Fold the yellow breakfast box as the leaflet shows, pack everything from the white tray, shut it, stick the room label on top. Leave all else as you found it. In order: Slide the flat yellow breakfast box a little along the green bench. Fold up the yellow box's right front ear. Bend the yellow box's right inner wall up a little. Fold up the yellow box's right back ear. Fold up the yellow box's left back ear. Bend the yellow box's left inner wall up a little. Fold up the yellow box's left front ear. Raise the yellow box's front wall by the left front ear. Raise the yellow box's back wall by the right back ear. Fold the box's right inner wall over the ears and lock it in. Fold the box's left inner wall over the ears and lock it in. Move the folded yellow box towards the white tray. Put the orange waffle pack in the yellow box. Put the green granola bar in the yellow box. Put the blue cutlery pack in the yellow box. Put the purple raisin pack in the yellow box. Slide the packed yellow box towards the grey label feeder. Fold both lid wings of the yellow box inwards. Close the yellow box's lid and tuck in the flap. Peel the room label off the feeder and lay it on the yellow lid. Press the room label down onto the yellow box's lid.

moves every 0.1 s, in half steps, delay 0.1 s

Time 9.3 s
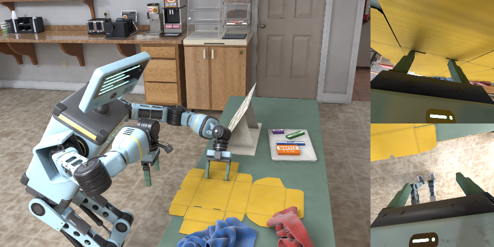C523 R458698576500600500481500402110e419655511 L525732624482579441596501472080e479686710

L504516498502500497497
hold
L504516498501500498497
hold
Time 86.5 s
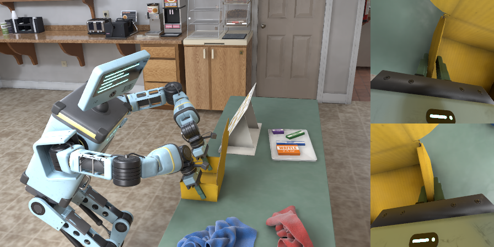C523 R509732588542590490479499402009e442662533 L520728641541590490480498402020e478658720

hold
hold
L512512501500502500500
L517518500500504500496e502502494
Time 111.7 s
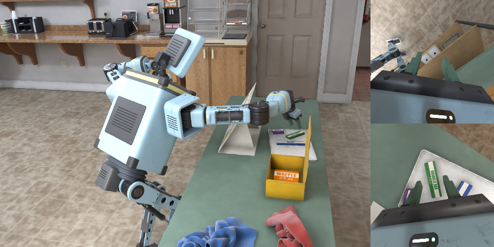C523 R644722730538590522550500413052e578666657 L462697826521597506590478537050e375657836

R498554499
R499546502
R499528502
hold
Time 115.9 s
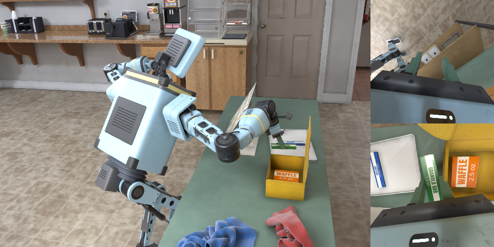C523 R606707647541591497492500400033e535676595 L462697826521598506590478537050e375658836

R488504393498514499500e432518473
R488508393499514497500e433520478
R488508393499514497500e435522482
R491506397499512497500e446510487
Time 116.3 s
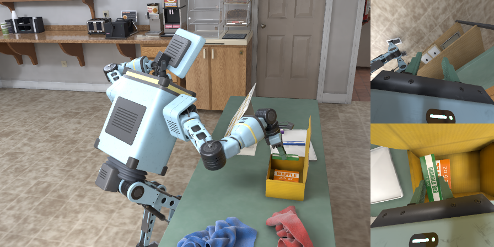C523 R603708624542590492481500402033e520681589 L462697826521597506590478537050e375658836

R490514401500512500500e449510489
R492530419500510500500e460514495
R495552443498508499500e463518497
R497572469e471522500
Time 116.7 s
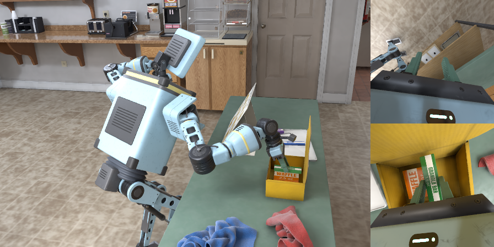C523 R601713604541590489473500404033e509684587 L462697826521597506590478537050e375658836

R500584490e480518501
R501582498e484518502
R500566500500502500511e489516502
R499538502
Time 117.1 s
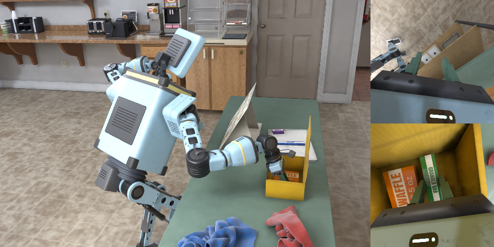C523 R601730601542590487472499404033e505688587 L462697826521597506590478537050e375658836

hold
hold
R499506497502500501500
hold
hold
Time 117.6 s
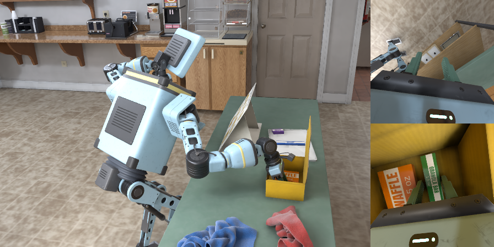C523 R601733602542590487472500404044e504689588 L462697826521597506590478537050e375658836

R499460497e504490498
R498416499e509482497
R495398507e514480497
R492406516500498500508e514478497
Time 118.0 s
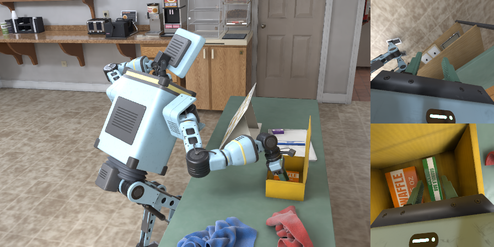C523 R601724601542590487471500404044e505687587 L462697826521598506590478537050e375658836

R491430538501498503500e524478500
R495456560501498506500e537482503
R504478583502496508500e555480508
R513492598500496510500e570478514
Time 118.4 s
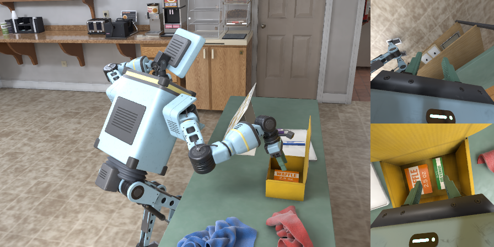C523 R599708609540591488472500404052e510683587 L462697826521598506590478537050e375658836

R516498605500496510500e579478520
R514500607502496508500e580478525 Le500498500
R516500605502496508500e579476530
R518498604502496508500e584474540
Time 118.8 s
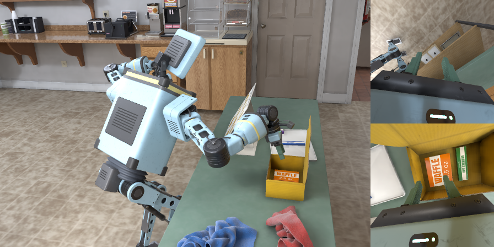C523 R602708632534593490475499403052e526679591 L462698826521598506590478537050e375658836

R520502606502496511500e587478547
R524498603503496509500
R525500602502496508500
R528498601502496508500
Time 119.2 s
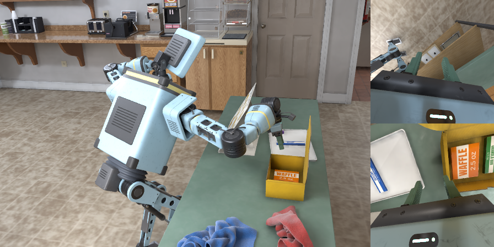C523 R607708655528596493478499402052e544673601 L462698826521598506590478537050e375658836

R533502600502496508500
R537506598502496508500
R544508595503496507500
R549512591504496508500
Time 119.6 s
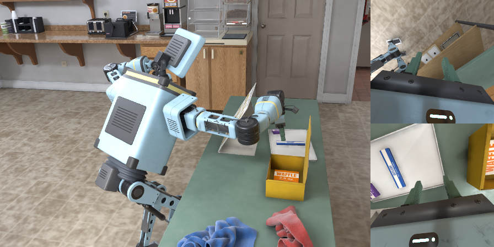C523 R614709676521598494481498402052e561667616 L462697826521598506590478537050e375658836

R553514589504496508500
R556516589503496507500e544484595 Le500502500
R557516587503496507500e539484602
R553512582504496505500
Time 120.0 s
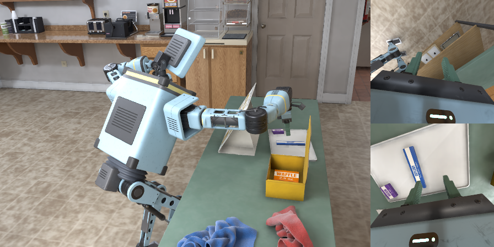C523 R625712696515599497484499401052e572664636 L462697826521597506590478537050e375658836

R533508551
R513502516
hold
R499498497500500500500
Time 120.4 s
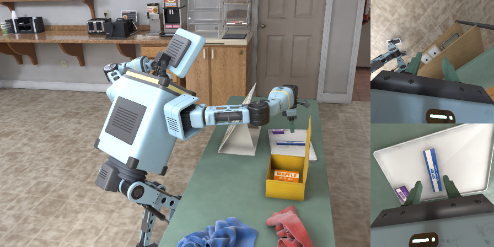C523 R633714708512599498485500401052e577663650 L462697826521598506590478537050e375658836

hold
hold
R501532498
R499562497500498500500
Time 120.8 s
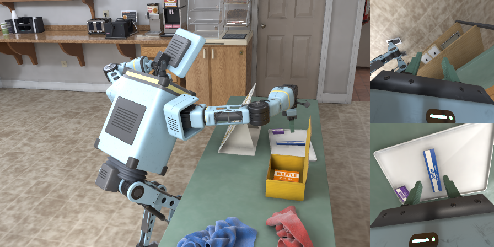C523 R633714708512599498485500401052e577663650 L462697826521597506590478537050e375658836

R499572497
R501562498
R500554500
R500546500
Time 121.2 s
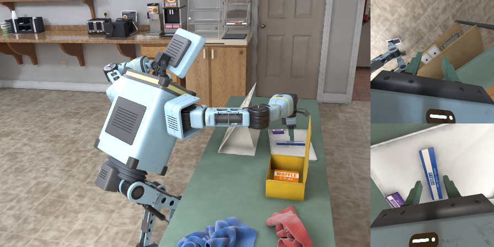C523 R633728707512599498486500401052e577668650 L462697826521598506590478537050e375658836

R500528500
hold
hold
R500500500500500500496
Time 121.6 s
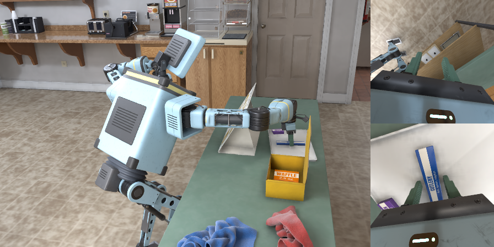C523 R633734707512599498486500401052e577670650 L462697826521597506590478537050e375658836

R500500500
R500500500500500500496
hold
R500500500500500500496
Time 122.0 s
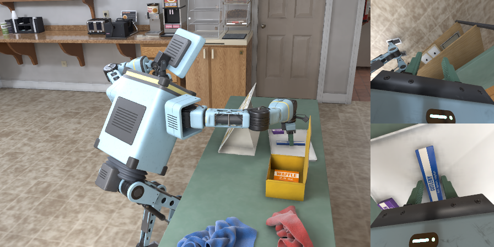C523 R633734707512599498487500401044e577670650 L462697826521597506590478537050e375658836

hold
R500500500500500500496
hold
R500500500500500500496
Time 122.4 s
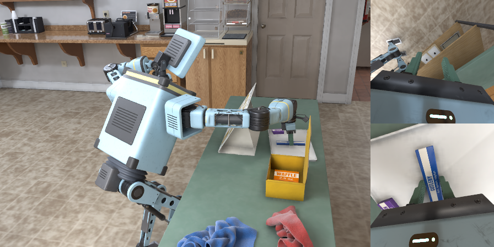C523 R633734707512599498486500401036e577670650 L462697826521597506590478537050e375658836

hold
R500500500500500500496
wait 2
R498466499
R498432499
R493420493500506500500
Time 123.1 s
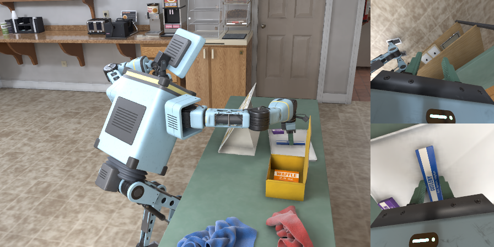C523 R633732707512599498487500401035e577669650 L462697826521598506590478537050e375658836

R486430481500514500500e495470479
R475446461501526503500
R466464447501538503500
R460476439501544503500
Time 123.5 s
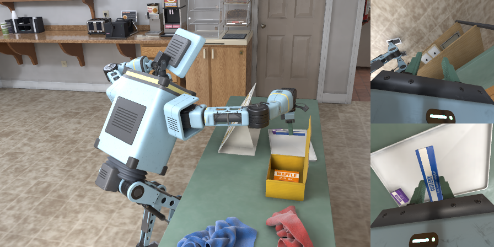C523 R630716703511599497476500403035e575663644 L462697826521597506590478537050e375658836

R457480435502548504500
R456480434502550504500
R456482434502550504500
R457484432499548504500
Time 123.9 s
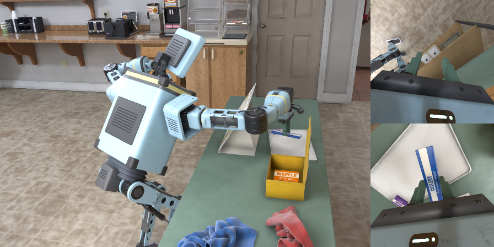C523 R620711689509599495443501418035e570664630 L462697826521597506590478537050e375658836

R459486429499548504500
R463490424501550503500
R465494416501550503500
R468498413499548502500
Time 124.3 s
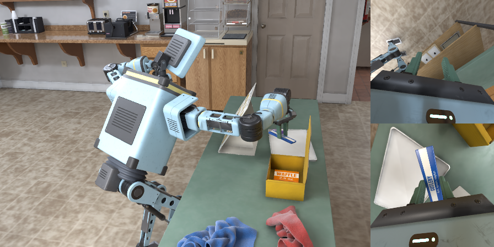C523 R611708673505600493417501444035e562666618 L462697826521597506590478537050e375658836

R470500409499548502500
R471502408499546502500
R472504406496544502500e447524454 Le500498500
R474506403496542502500
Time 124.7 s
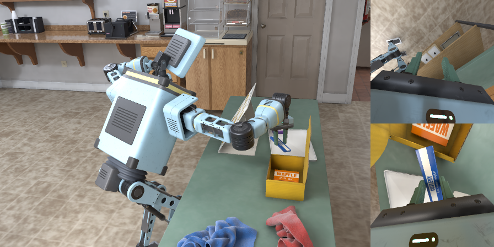C523 R604707654502600492403500478035e550670605 L462697826521597506590478537050e375658836

R474508403497540501500e442512458
R474510400497538501500e434492458 Le498496499
R476512404497536501500e434474462
R480524416497532501500e441468469
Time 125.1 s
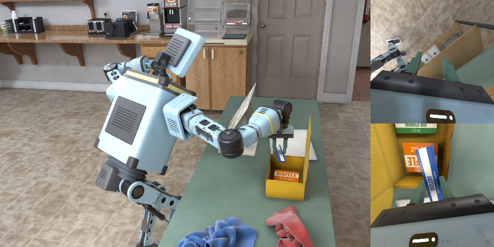C523 R598709632499599490400500508035e537672596 L462697826521597506590478537050e375657836

R485538434498526499500
R491558460498516499500
R498572482498508499500
R499574494
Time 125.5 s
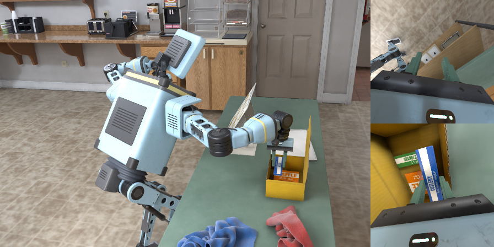C523 R595717618497599489404500527035e527668591 L462697826521597506590478537050e375658836

R500562500500500500511
R500536500e498506499
R500512500e497506498
Re497504498
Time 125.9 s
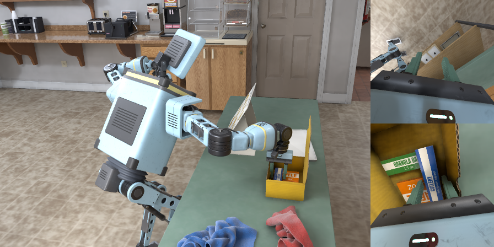C523 R595730617496599488404500528046e527668591 L462697826521597506590478537050e375658836

hold
hold
hold
hold
R500458500
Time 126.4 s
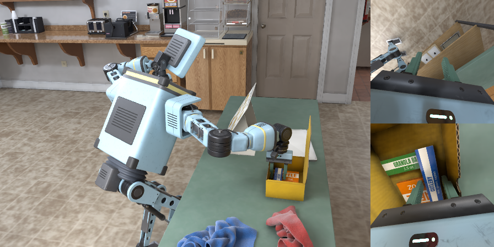C523 R594730617497599488404500528046e527669591 L462697826521598506590478537050e375657836

R502414501
R500404510503498499500
R503416524504498501526
R511442551506496502500
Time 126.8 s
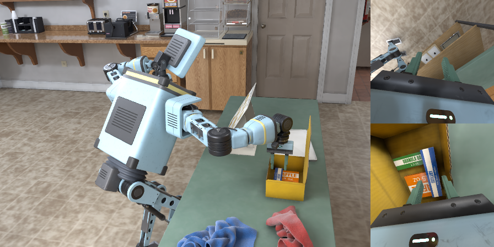C523 R595716618497599489404501528046e527667591 L462697826521597506590478537050e375657836

R519468576509494501500
R523488593513494499500
R524496603514494500500
R524498606516494501500
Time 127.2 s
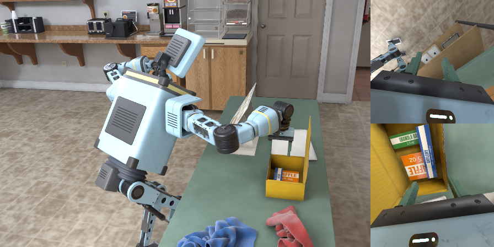C523 R598708633498600496403499524072e535666595 L462697826521598506590478537050e375657836

R527498606516492498500
R527498606516492498500
R530498605516494498500
R531500604516494498500
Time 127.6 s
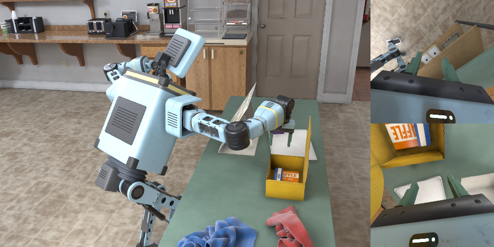C523 R604707656498600507402496519072e548667603 L462697826521598506590478537050e375657836

R531500604516492498500
R527502606516492498500
R524504606514494497500
R523506605515494496500
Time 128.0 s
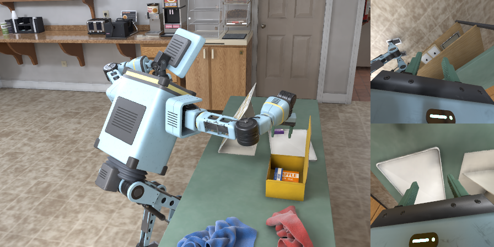C523 R611708679497598518401495513072e560668615 L462697826521598506590478537050e375657836

R522508607515494496500e538504555
R520508606515494496500e535500558
R520506606515494496500
R520508606515494496500
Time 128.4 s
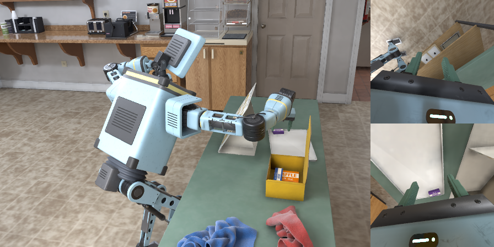C523 R616710702499596529400496508072e568669628 L462697826521598506590478537050e375657836

R520508606515494496500
R520510606515494496500
R520510606517494497500
R520508606517494497500
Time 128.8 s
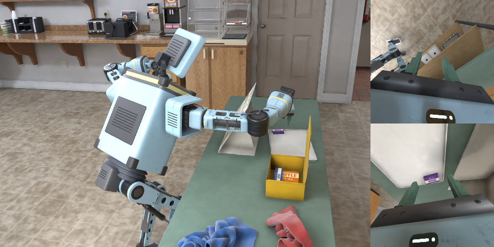C523 R620712725499592539400498503072e575671643 L462697826521598506590478537050e375657836

R517508599515494496500
R512504561
hold
R501498498501500498500
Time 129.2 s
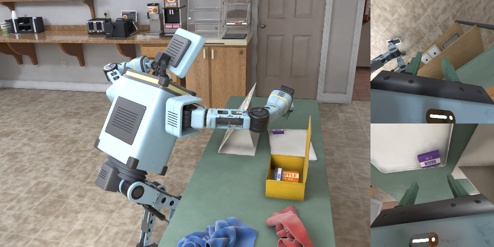C523 R624714745499588547400500498072e578674658 L462697827521598506590478537050e375657836

hold
hold
hold
R502532497
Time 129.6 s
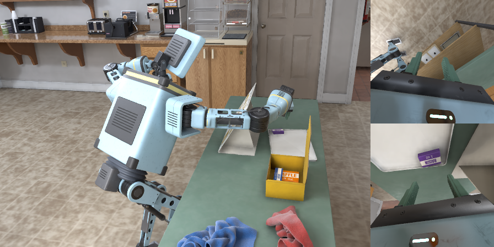C523 R624713744499588548400500498072e578674658 L462697826521597506590478537050e375657836

R502562494
R502572494
R501562496
R499554497
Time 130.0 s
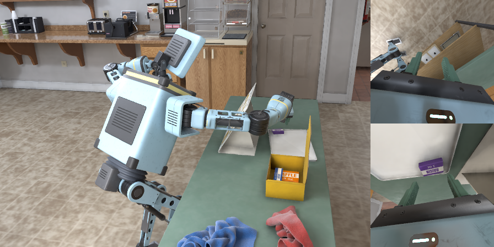C523 R624724744499588548400500498072e578678657 L462697826521598506590478537050e375657836

R500546500
R500528500
R500510500
hold
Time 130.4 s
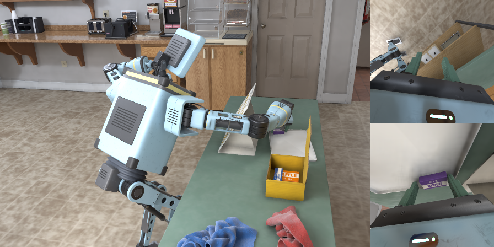C523 R624733743499588548400500498072e577682657 L462697826521598506590478537050e375657836

R500500500500500500496
hold
R500500500500500500496
hold
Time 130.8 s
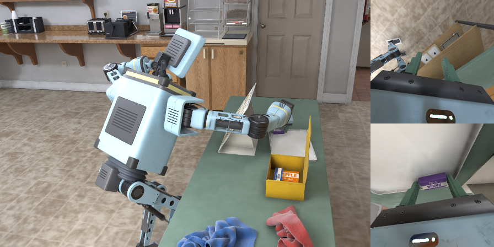C523 R624733743499588548400500498068e577682657 L462697826521597506590478537050e375657836

R500498500500500500496
hold
R500500500500500500496
hold
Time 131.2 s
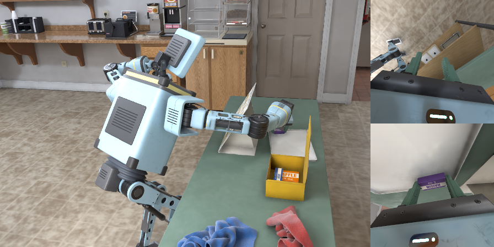C523 R624733743499588548400500498061e577682657 L462697826521598506590478537050e375657836

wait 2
R500464500e502478497
R499430497500502500500
R496418485499508502500
R494430469498516503500
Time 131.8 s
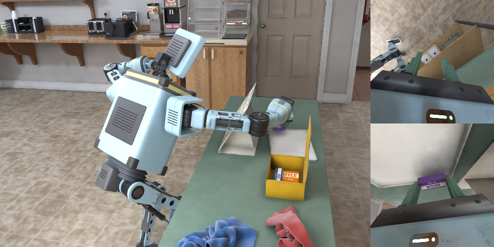C523 R624726743500588548400500499061e578678656 L462697826521598506590478537050e375657836

R494450445496530502500
R490472423493540503500
R487484409492546504500
R488486404492550504500
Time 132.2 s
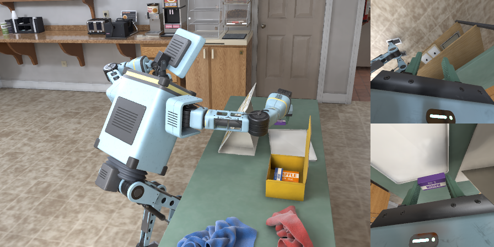C523 R622715732508589544402499520061e575673644 L462697826521597506590478537050e375657836

R486488403492550504500
R486490403492550504500
R486490403492550504500
R484488402491552506500
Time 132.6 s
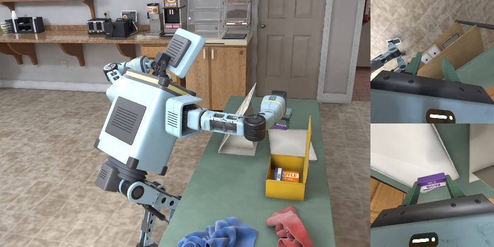C523 R619712711521592534416499555061e568671627 L462697826521597506590478537050e375657836

R484488402491552506500
R484488402492550504500
R483490401493550503500
R479492399494550501500
